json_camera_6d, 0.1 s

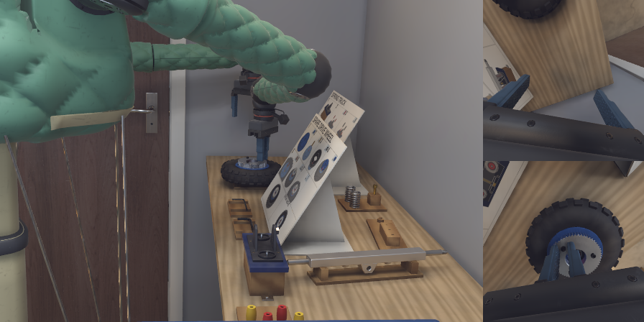R 66 -14 2078, -3 97 25, -53 19 -82, 15. L 28 -159 2280, -3 97 25, -85 -16 50, 110. Base. Camera 591, 3 -97 -25
{"right": {"position": [0.066, -0.014, 2.078], "rotation": [0.846, 0.153, -0.510, -0.532, 0.193, -0.824], "gripper": 0.015}, "left": {"position": [0.028, -0.159, 2.280], "rotation": [-0.520, 0.197, -0.831, -0.854, -0.156, 0.497], "gripper": 0.110}, "base": [0.000, 0.000, 0.000]}

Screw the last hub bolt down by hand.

{"right": {"position": [0.066, -0.016, 2.078], "rotation": [0.991, 0.065, -0.120, -0.132, 0.235, -0.963], "gripper": 0.015}, "left": {"position": [0.028, -0.159, 2.280], "rotation": [-0.520, 0.197, -0.831, -0.854, -0.156, 0.497], "gripper": 0.110}, "base": [0.000, 0.000, 0.000]}
